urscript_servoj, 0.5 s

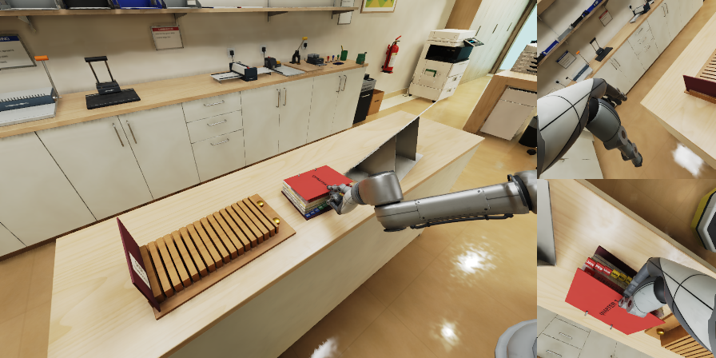R joints 61 84 -97 118 20 -29 -99, 659 -371 76, 95 24 -20, -20 -4 -98, 0, tips 18 45 133, 18 56 135, 7 49 68, -11 46 60. L joints 0 84 45 129 91 -99 35, 429 499 378, 0 0 -100, -100 -1 0, 104, tips 9 10 133, 25 -112 135, 6 -113 135, -11 -113 131. Torso joints 736. Base. Head -14 38. Camera 137 -21 587, 76 -19 -62, -24 -97 0
servoj([1.0702, 1.4590, -1.6881, 2.0521, 0.3429, -0.5087, -1.7213]) # right
rq_move(255) # right
set_thumb([0.018, 0.045, 0.133]) # right
set_index([0.018, 0.056, 0.135]) # right
set_middle([0.007, 0.049, 0.068]) # right
set_ring([-0.011, 0.046, 0.060]) # right
servoj([-0.0027, 1.4713, 0.7868, 2.2468, 1.5929, -1.7277, 0.6166]) # left
rq_move(0) # left
set_thumb([0.009, 0.010, 0.133]) # left
set_index([0.025, -0.112, 0.135]) # left
set_middle([0.006, -0.113, 0.135]) # left
set_ring([-0.011, -0.113, 0.131]) # left
set_torso([0.736])
set_base([0.000, 0.000, 0.0000])
set_head([-0.2428, 0.6616])

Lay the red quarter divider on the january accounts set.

servoj([1.3000, 1.4709, -1.8535, 2.1104, 0.7147, -0.5805, -1.9616]) # right
set_thumb([0.017, 0.042, 0.133]) # right
set_index([0.018, 0.058, 0.135]) # right
set_middle([0.007, 0.048, 0.068]) # right
set_ring([-0.011, 0.045, 0.061]) # right
servoj([-0.0032, 1.4702, 0.7896, 2.2478, 1.5936, -1.7295, 0.6168]) # left
set_base([0.000, 0.000, -0.0002])
